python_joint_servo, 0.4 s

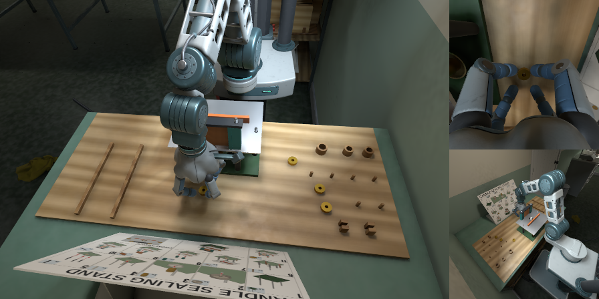R joints 0 14 20 110 0 51 35, 580 -86 903, 0 0 -100, 66 -75 0, 41, tips 0 -30 156, 29 0 157, 0 30 156, -30 0 157. Torso joints 573. Base. Camera 927 31 1500, -61 -9 -78, -7 100 -6
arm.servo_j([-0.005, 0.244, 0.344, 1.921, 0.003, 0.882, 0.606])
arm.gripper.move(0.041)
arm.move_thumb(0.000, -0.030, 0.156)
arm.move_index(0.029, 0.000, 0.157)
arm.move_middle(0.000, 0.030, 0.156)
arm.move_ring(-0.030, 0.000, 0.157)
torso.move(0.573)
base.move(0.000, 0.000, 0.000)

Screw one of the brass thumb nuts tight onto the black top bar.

arm.servo_j([-0.007, 0.246, 0.390, 1.943, 0.003, 0.811, 0.607])
arm.gripper.move(0.036)
arm.move_thumb(0.000, -0.026, 0.155)
arm.move_index(0.023, 0.000, 0.155)
arm.move_middle(0.000, 0.024, 0.154)
arm.move_ring(-0.023, 0.000, 0.155)
